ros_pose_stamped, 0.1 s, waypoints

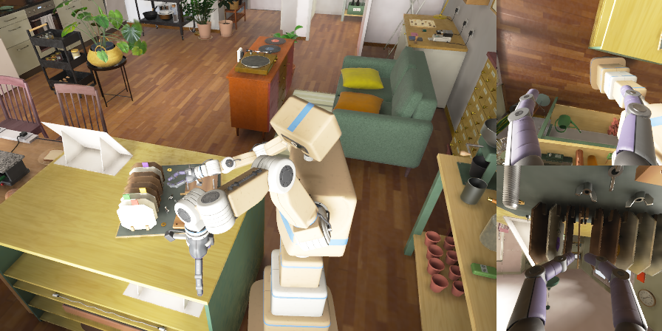R 639 -270 129, 94 6 -34, -8 99 -6, 14, tips 0 -16 146, 0 15 147. L 339 426 442, 0 0 -100, 0 -100 0, 126, tips 0 75 146, 0 -74 147. Base. Camera 182 969 1241, 4 -78 -63, -100 -4 -1
right_pose: {position: {x: 0.6394, y: -0.2704, z: 0.1289}, orientation: {x: -0.050, y: 0.818, z: -0.001, w: 0.574}}
right_gripper: {position: 0.0142}
right_thumb: {thumb_x: 0.0000, thumb_y: -0.0157, thumb_z: 0.1460}
right_index: {index_x: 0.0000, index_y: 0.0151, index_z: 0.1466}
left_pose: {position: {x: 0.3392, y: 0.4260, z: 0.4419}, orientation: {x: 1.000, y: 0.000, z: -0.001, w: 0.001}}
left_gripper: {position: 0.1261}
left_thumb: {thumb_x: 0.0000, thumb_y: 0.0745, thumb_z: 0.1460}
left_index: {index_x: 0.0000, index_y: -0.0741, index_z: 0.1465}
base: {forward: 0.0000, left: 0.0000, turn_left: 0.000}

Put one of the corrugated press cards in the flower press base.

right_pose: {position: {x: 0.6849, y: -0.2679, z: 0.1143}, orientation: {x: -0.053, y: 0.816, z: -0.001, w: 0.576}}
right_gripper: {position: 0.0145}
right_index: {index_x: 0.0000, index_y: 0.0149, index_z: 0.1470}
left_pose: {position: {x: 0.3392, y: 0.4257, z: 0.4421}, orientation: {x: 1.000, y: 0.000, z: -0.001, w: 0.000}}
base: {forward: 0.0001, left: 0.0007, turn_left: 0.001}
